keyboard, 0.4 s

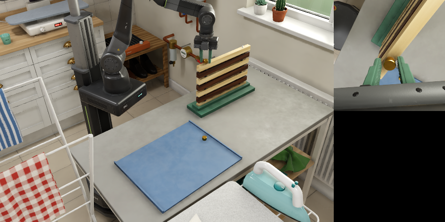R 158 849 1534, 0 100 0, 97 0 -25, 30. Base. Camera 1146, -2 60 80, 100 4 0

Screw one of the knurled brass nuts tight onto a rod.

> d1 q48
